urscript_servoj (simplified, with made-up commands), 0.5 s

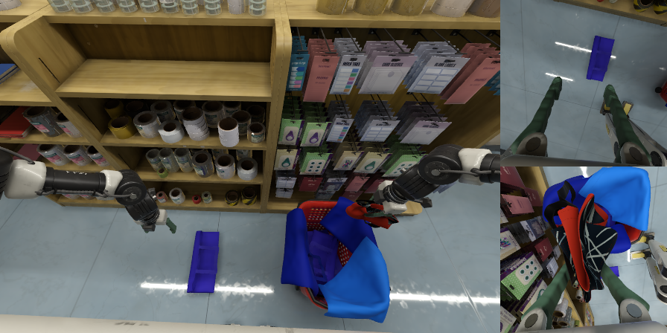R joints 101 53 -119 91 -46 -10 -139, 502 -435 762, 9 3 -100, -99 7 -8, 8. L joints 89 38 -123 86 -45 -23 141, 442 382 657, 4 13 -99, 6 -99 -13, 90. Torso joints 497. Camera 173 3 1484, 59 2 -81, 4 -100 0
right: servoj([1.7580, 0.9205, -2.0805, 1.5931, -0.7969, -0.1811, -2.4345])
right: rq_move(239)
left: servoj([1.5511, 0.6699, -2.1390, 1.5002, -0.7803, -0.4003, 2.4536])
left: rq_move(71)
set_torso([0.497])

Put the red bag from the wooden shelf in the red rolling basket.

right: servoj([1.7419, 0.9631, -1.9769, 1.6268, -0.8458, -0.2270, -2.4591])
right: rq_move(246)
left: servoj([1.4963, 0.7290, -1.9546, 1.5209, -0.8671, -0.4734, 2.3807])
set_torso([0.468])
